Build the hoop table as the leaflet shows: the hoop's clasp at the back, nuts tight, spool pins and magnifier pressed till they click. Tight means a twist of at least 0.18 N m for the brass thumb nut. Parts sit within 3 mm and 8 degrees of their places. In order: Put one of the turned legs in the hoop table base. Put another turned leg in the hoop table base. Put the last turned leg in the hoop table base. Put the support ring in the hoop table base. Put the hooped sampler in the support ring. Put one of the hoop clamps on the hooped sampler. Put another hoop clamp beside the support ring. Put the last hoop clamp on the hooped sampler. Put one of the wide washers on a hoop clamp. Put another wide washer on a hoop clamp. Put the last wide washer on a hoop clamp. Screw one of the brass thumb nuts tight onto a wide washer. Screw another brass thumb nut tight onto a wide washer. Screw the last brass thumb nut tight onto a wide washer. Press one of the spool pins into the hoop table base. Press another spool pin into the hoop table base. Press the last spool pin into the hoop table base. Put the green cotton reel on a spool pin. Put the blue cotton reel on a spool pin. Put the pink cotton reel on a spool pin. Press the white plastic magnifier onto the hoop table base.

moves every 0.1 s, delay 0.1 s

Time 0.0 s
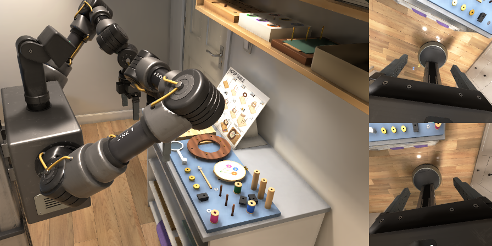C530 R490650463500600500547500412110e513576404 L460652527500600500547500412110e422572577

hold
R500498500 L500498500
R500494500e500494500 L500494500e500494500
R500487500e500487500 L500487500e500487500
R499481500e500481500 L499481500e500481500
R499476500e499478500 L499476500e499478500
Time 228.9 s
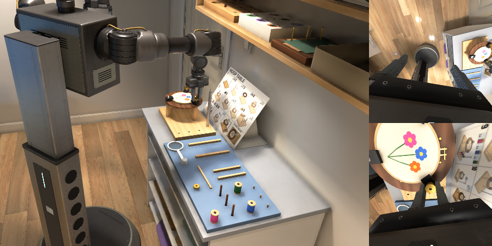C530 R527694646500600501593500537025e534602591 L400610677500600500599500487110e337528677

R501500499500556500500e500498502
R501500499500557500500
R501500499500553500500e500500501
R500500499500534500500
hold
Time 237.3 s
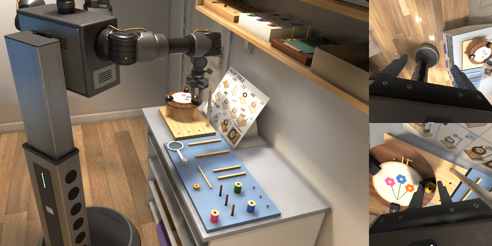C530 R527695646501600500581500441034e534602591 L400610677500600500599500487110e337528677

R499499501500457500500
R499500500500446500500e499488504
R499500500500444500500
R500499500500443500500
R500500500500443500500e498487506
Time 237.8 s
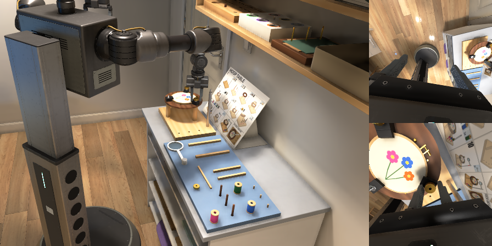C530 R527695646500600500600500509034e533598592 L400610677500600500599500487110e337529677

R500500500500443500500
R500500500500444500500
R500500499500444500500
R500499500500444500500
R500499500500444500500
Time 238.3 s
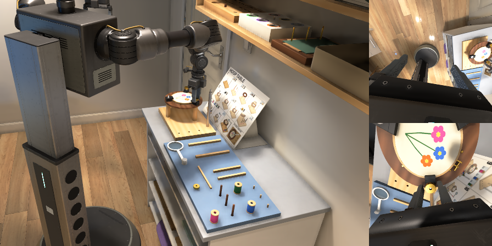C530 R527695646500600500543500590034e532592594 L400610677500600500599500487110e337528677

R500500500500443500500e500499501
R500500500500443500500
R500501499500444500500e501503499
R500499500501444500500e500500499
R500500499500443500500e501502499
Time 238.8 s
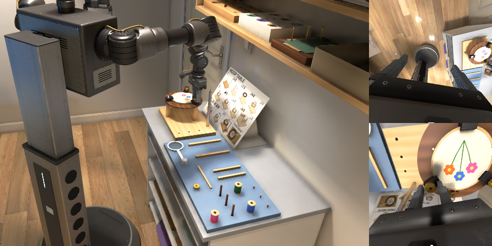C530 R527695646500600500445500584034e531590595 L400610677500600500599500487110e337528677

R500499500500443500500e501500500
R500500500500443500500e500502500
R500500500500444500500
R500500500500444500500e501499500
R500499500500443500500e501502499
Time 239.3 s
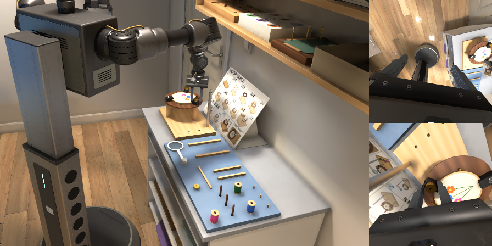C530 R527695646500600500400500497034e531590595 L400610677500600500599500487110e337528677

R500500499500443500500
R500500500500443500500e501499500
R500500500500444500500
R500500500500444500500
R500499501500448500500
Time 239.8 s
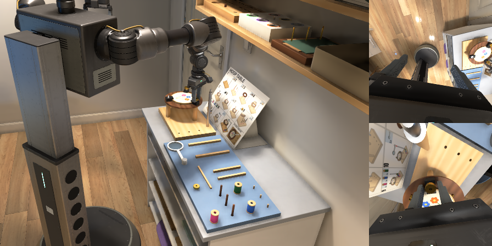C530 R527695646500600500452500412034e531590595 L400610677500600500599500487110e337528677

R500500500500466500500
R500500500500487500500
R500500499
hold
hold
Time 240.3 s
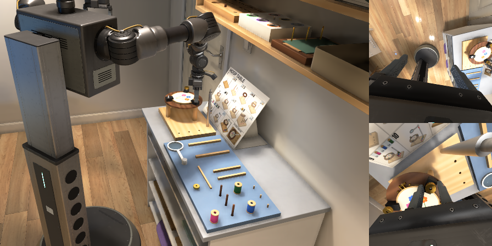C530 R527695646500600500500500400034e530587597 L400610677500600500599500487110e337528677

R499500500500500500466
hold
hold
hold
hold
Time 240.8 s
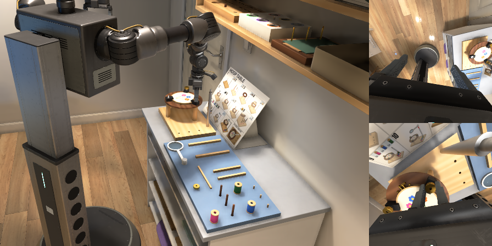C530 R527695646501600500500500400024e530587597 L400610677500600500599500487110e337528677

hold
R500500500500513500500
R500500500500534500500
R500500500500550500500
R500500500500556500500
R500500500500557500500
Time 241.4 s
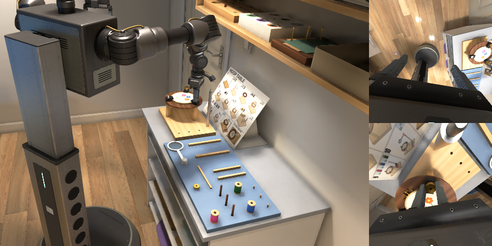C530 R527695646501600500460500408024e531590596 L400610677500600500599500487110e337528677

R500500500500556500500
R500500500500556500500
R500500500500556500500
R500500500501556500500
R500500500501556500500
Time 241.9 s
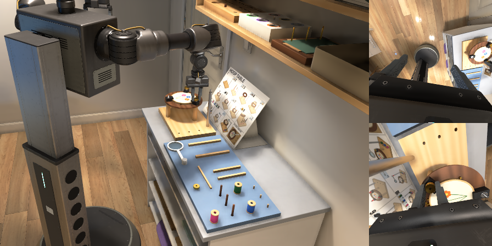C530 R527695646500600499401500488024e533597593 L400610677500600500599500487110e337528677

R500500500500557500500
R501500500500557500500e501508496
R501500500500557500500e500501498
R501500500500556500500e500498499
R501500500500556500500e500500500
